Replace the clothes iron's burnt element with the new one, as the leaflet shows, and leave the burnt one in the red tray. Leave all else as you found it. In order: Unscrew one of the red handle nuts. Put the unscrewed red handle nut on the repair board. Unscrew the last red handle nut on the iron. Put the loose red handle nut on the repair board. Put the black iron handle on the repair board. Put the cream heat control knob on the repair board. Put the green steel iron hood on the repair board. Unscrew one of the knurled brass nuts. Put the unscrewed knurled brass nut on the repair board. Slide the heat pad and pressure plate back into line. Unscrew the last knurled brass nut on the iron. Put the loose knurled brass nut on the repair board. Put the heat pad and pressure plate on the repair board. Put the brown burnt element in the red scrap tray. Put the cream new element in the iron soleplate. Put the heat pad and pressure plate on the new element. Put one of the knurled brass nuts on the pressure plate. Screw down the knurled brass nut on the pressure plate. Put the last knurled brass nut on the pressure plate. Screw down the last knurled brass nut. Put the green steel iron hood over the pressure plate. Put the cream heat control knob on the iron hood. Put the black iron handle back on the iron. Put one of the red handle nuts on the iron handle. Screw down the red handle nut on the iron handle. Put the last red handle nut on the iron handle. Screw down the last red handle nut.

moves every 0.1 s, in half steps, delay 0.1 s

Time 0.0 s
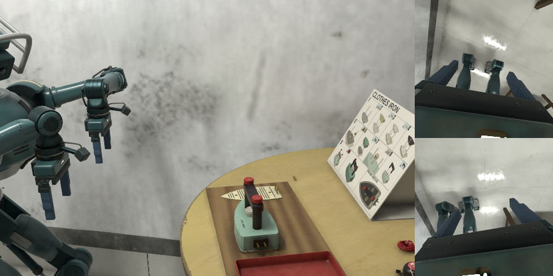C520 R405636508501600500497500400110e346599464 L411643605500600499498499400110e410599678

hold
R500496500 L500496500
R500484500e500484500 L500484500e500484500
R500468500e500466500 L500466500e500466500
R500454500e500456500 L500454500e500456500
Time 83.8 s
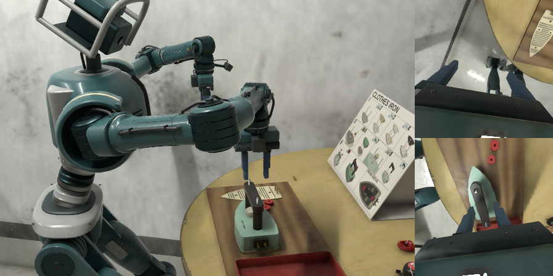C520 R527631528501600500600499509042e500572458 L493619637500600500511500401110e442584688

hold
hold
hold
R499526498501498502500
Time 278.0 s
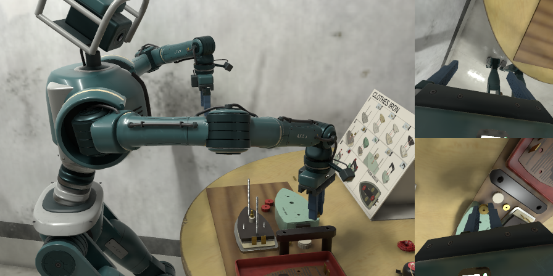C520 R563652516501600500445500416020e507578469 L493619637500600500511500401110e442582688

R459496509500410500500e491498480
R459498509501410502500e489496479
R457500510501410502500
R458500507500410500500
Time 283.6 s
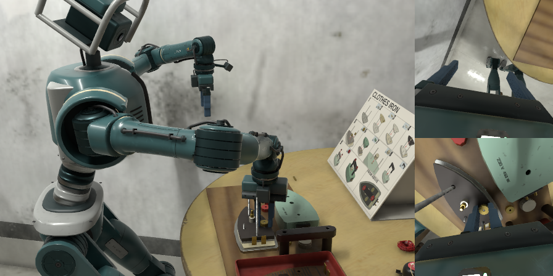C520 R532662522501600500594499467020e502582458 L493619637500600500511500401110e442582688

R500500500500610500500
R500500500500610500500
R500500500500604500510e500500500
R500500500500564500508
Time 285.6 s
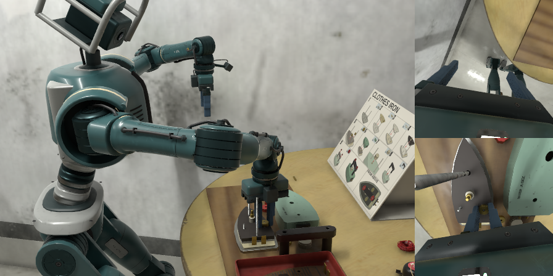C520 R532662522500600500595500530020e502582458 L493619637500600500511500401110e442582688

R500500500500588500500e499498498
R500500500500608500500
R500500500500610500500e500500500
R500500500500610500500
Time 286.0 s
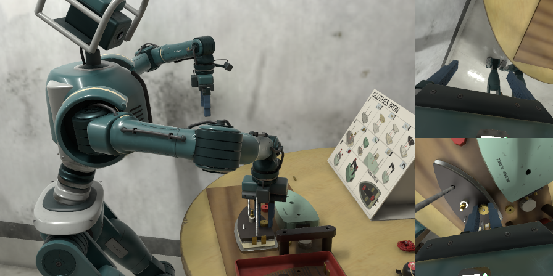C520 R532662522501600500594499467020e502582458 L493619637500600500511500401110e442581688

R500500500498610501500e500500500
R500500500498610501500
R500500500500604500500e500498500
R500500500500564500500
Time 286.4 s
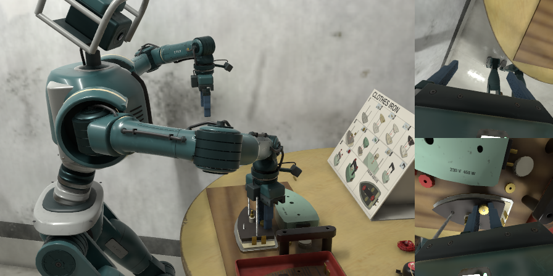C520 R532663522501600500539499408020e502583458 L493619637500600500511500401110e442582688

R500500500500522500500
hold
hold
R500500500500500500510
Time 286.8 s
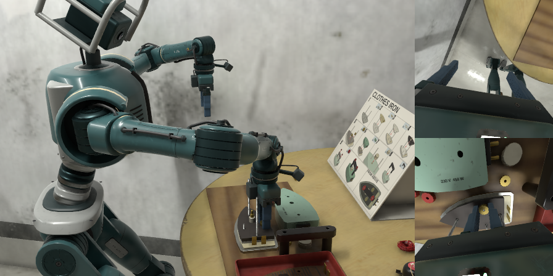C520 R532663522501600500521500402020e502582458 L493619637500600500511500401110e442582688

R500500500500500500508
hold
hold
R500500500500492500500
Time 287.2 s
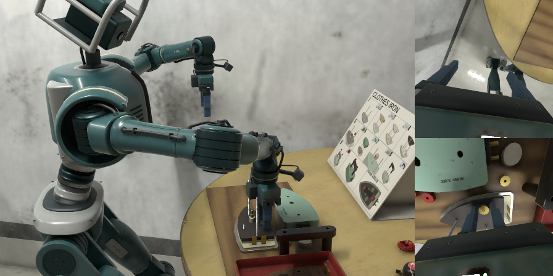C520 R532663522501600500521500402028e502582458 L493619637500600500511500401110e442582688

R500500500500454500500
R500500500500412500500
R500500500500394500500e500496500
R500500500500390500500
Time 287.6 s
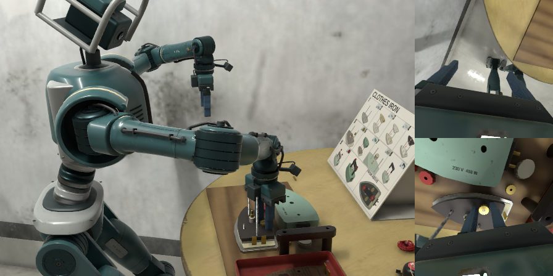C520 R532662522501600500561499421028e502583458 L493619637500600500511500401110e442582688

R501500502500388500500
R500500500500390500500e500498500
R500500500500390500500
R500500500502398499472e499498498
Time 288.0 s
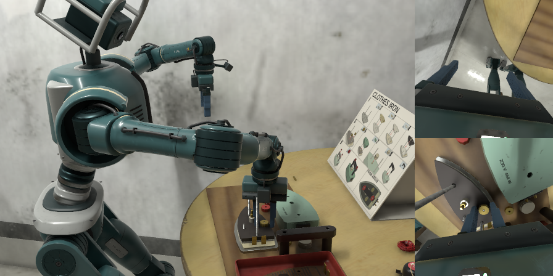C520 R532663522501600500600499492028e502582458 L493619637500600500511500401110e442582688

R500500500502436499500
R500500500500476500500
hold
R500500500500508500500
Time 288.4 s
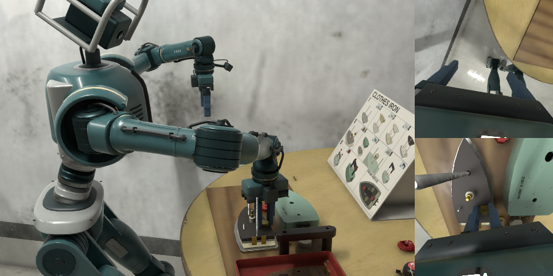C520 R532662522501600500595499532021e502582458 L493619637500600500511500401110e442581688

R500500500500548500500
R500500500500588500500e499498503
R500500500500606500500
R500500500498610501500
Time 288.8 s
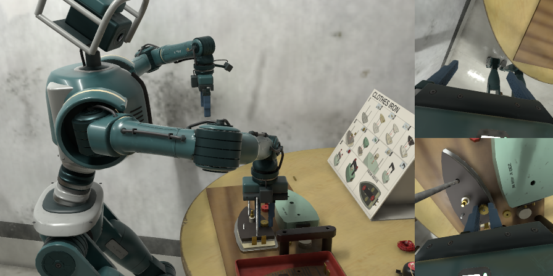C520 R532662522501600500599499487020e502582458 L493619637500600500511500401110e442582688

R500500500498612501500e503498501
R500500500500610500500
R500500500500610500500e499500498
R500500500501604502510
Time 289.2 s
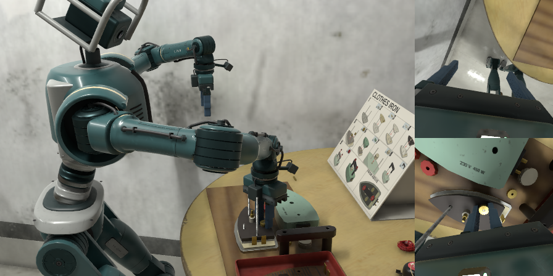C520 R533662522501600500557499418020e502582458 L493619637500600500511500401110e442581688

R500500500501564502508
R500500500500522500500
hold
R500500500500492500500
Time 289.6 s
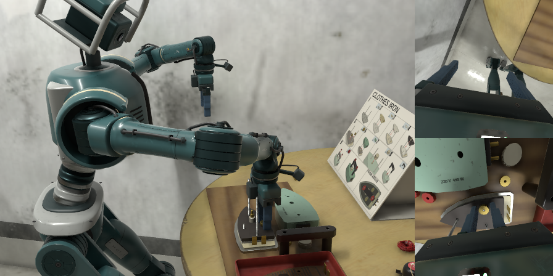C520 R533662522501600500521500402028e502583458 L493619637500600500511500401110e442582688

R500500500500454500500e500494500
R500500500500412500500
R500500500500392500500e500498500
R500500500500390500500
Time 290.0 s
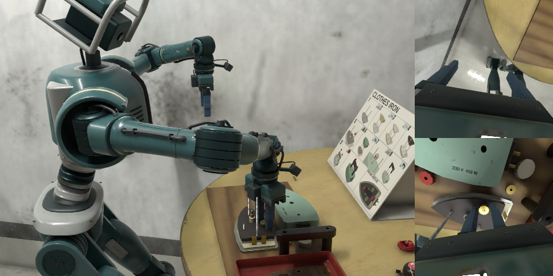C520 R532662522501600500561499421028e502582458 L493619637500600500511500401110e442582688

R500500500500390500500e500498500
R500500500500388500500
R501500502502388499500e500496500
R500500500502398499472
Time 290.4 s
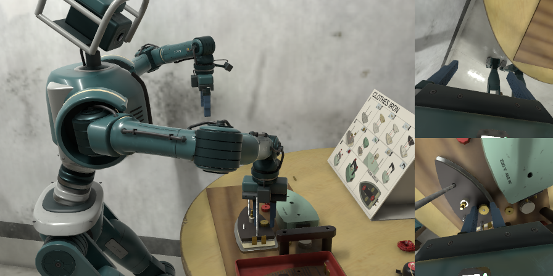C520 R532663522501600500600499493028e502582458 L493619637500600500511500401110e442582688

R500500500500436500500
hold
hold
R500500500500508500500
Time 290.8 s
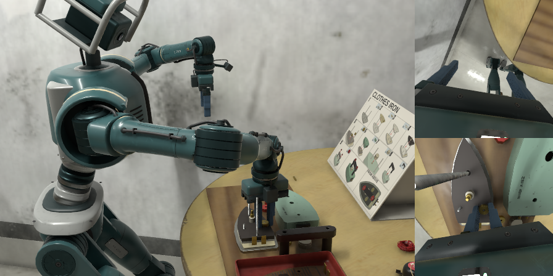C520 R532662522501600500595500531020e502582458 L493619637500600500511500401110e442582688

R500500500500546500500
R500500500500588500500e500498500
R500500500500608500500
R500500500500610500500e500496500
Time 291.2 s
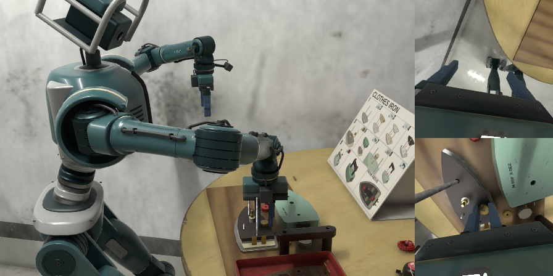C520 R532662522501600500599499487020e502582458 L493619637500600500511500401110e442582688

R500500500498610501500
R500500500498610501500
R500500500500610500500e499500498
R500500500500602500510
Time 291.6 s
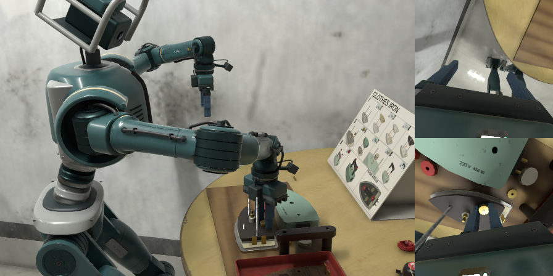C520 R532663522501600500557499418020e502582458 L493619637500600500511500401110e442581688

R500500500500564500508
R500500500500524500500
hold
R500500500500492500500
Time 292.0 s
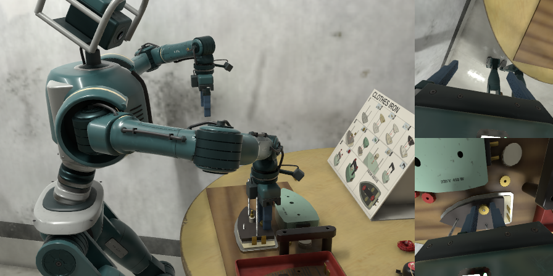C520 R533662522501600500521499402028e502582458 L493619637500600500511500401110e442581688

R500500500500452500500
R500500500500412500500e500496500
R500500500500394500500
R500500500500390500500
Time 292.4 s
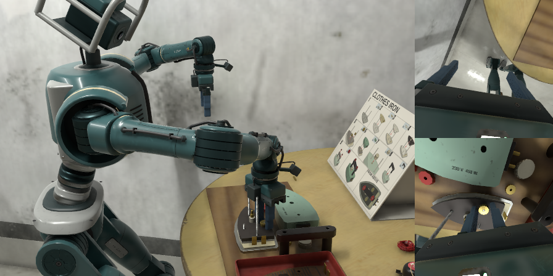C520 R533662522501600500561499421028e502582458 L493619637500600500511500401110e442581688

R500500500500390500500e500496500
R500500500500390500500
R500500500500390500500
R500500500500396500472e499498498
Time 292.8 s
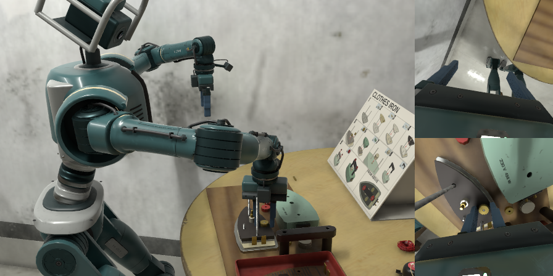C520 R532662522501600500600499492028e502582458 L493619637500600500511500401110e442581688

R500500500500436500500
R500500500500478500500
R500500500
R500500500500508500500
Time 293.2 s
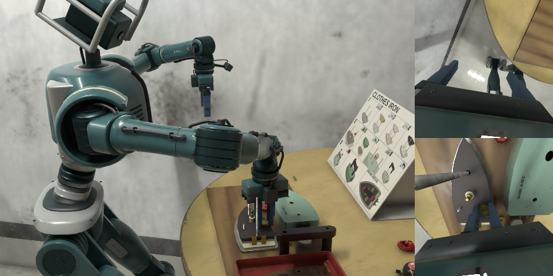C520 R532663522501600500595499531020e502582458 L493619637500600500511500401110e442581688

R500500500500546500500
R500500500500588500500e499500498
R500500500500608500500
R500500500500610500500e500500500
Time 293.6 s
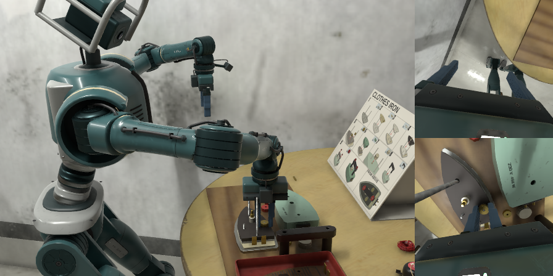C520 R532663522501600500599499487020e502582458 L493619637500600500511500401110e442581688

R500500500500610500500
R500500500500610500500e499498503
R500500500500610500500
R500500500500604500500
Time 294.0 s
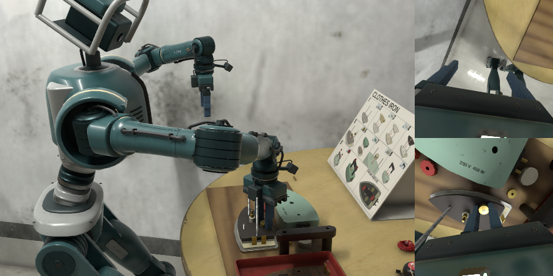C520 R532663522501600500557499418020e502582458 L493619637500600500511500401110e442582688

R500500500500564500500
R500500500500522500500
hold
hold
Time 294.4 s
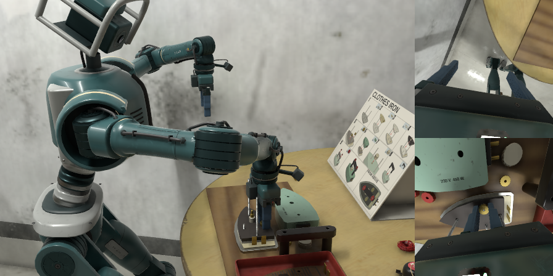C520 R532663522501600500521499402020e502583458 L493619637500600500511500401110e442583688

R500500500500500500510
R500500500500500500508
hold
hold
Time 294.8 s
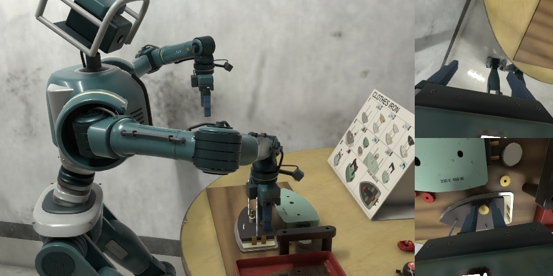C520 R532663522501600500521499402028e502583458 L493619637500600500511500401110e442583688

R501500502500492500500
R500500500500454500500
R500500500500412500500
R500500500500394500500e500498500
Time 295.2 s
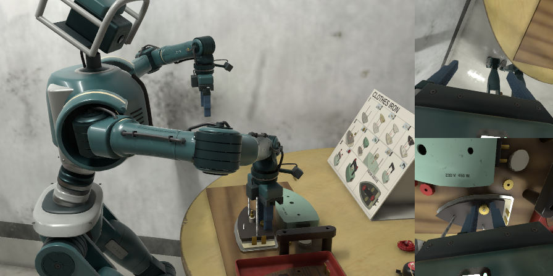C520 R532663522501600500544499410028e502583458 L493619637500600500511500401110e442583688

R500500500500390500500
R500500500500390500500
R500500500500390500500e500498500
R500500500500390500500
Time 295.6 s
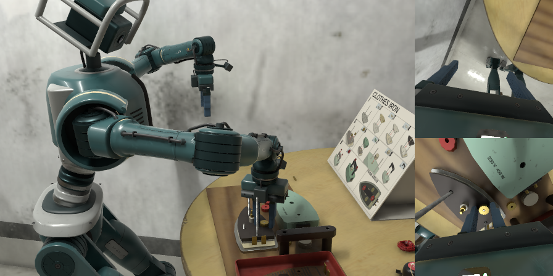C520 R532663522501600500596499472028e502583458 L493619637500600500511500401110e442583688

R500500500500396500472e500496500
R500500500500436500500
R500500500500478500500
hold
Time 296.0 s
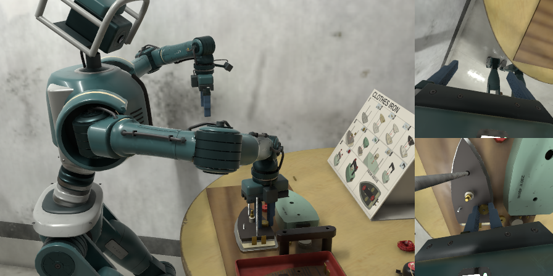C520 R532663522501600500595500531021e502583458 L493619637500600500511500401110e442583688

R500500500500508500500
R500500500500546500500
R500500500500588500500
R500500500500608500500e500498500
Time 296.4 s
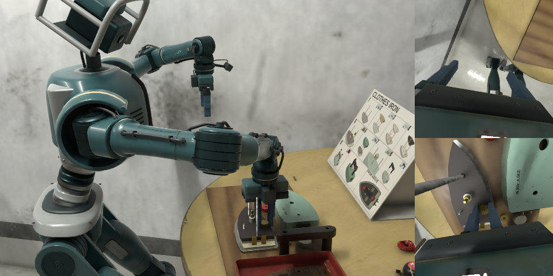C520 R532663522501600500600499508020e502583458 L493619637500600500511500401110e442583688

R500500500500610500500
R500500500500610500500
R500500500500610500500e500500500
R500500500498610501500
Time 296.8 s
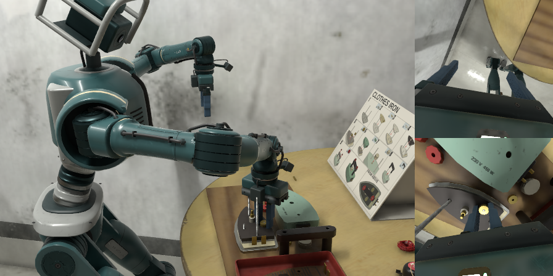C520 R532663522501600500573499431020e502583458 L493619637500600500511500401110e442583688

R500500500498602501510e501498502
R500500500500564500508
R500500500500524500500
hold
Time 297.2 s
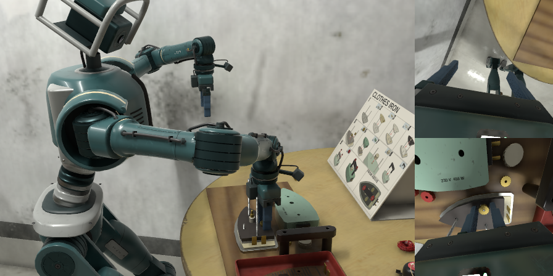C520 R532663522501600500522499402028e502583458 L493619637500600500511500401110e442583688

R500500500500492500500
R500500500500452500500
R500500500500412500500e500498500
R500500500500392500500
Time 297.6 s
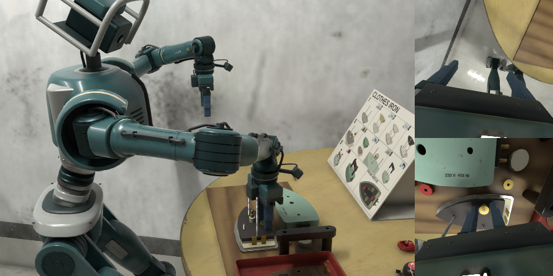C520 R532663522501600500544499410028e502583458 L493619637500600500511500401110e442583688

R501500502500390500500e501496502
R500500500500390500500
R500500500500390500500
R500500500500390500500e500498500
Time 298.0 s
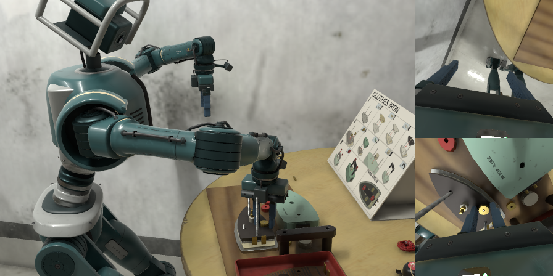C520 R532663522501600500596499472028e502583458 L493619637500600500511500401110e442583688

R500500500500396500472
R500500500500434500500
hold
hold
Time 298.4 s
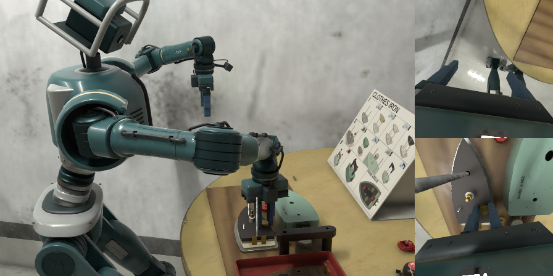C520 R532663522501600499595500531021e502583458 L493619637500600500511500401110e442583688

R502500499500508500500
R502500499500546500500e500496500
R500500500500588500500
R500500500500608500500
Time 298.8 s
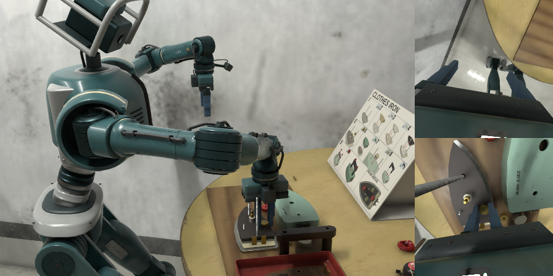C520 R532663522501600500600499508020e502583458 L493619637500600500511500401110e442583688

R500500500500612500500e499500498
R500500500500610500500
R500500500500610500500e499498498
R500500500500610500500
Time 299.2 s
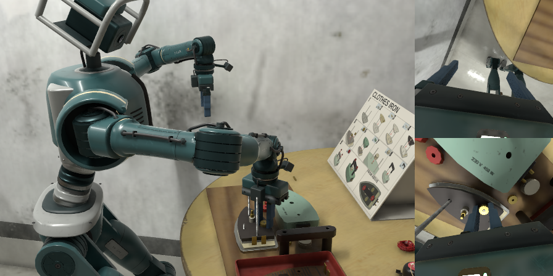C520 R533663522501600500573499431020e502583458 L493619637500600500511500401110e442583688

R500500500500604500510e499500498
R500500500500564500508
R500500500500522500500
hold
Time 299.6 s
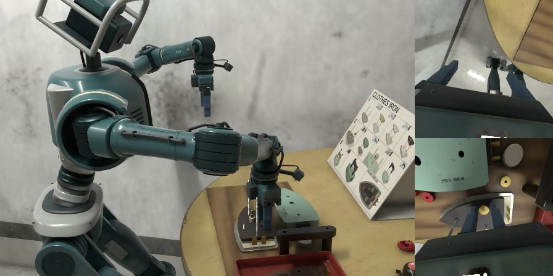C520 R533663522501600500521500402028e502583458 L493619637500600500511500401110e442583688

R500500500500492500500
R500500500500454500500
R500500500500412500500e500498500
R500500500500394500500
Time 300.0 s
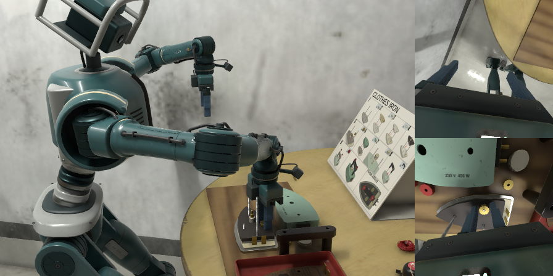C520 R533663522501600500544499410028e502584458 L493619637500600500511500401110e442583688

R500500500500390500500e500498500
R500500500500388500500
R500500500500388500500e500496500
R500500500500390500500
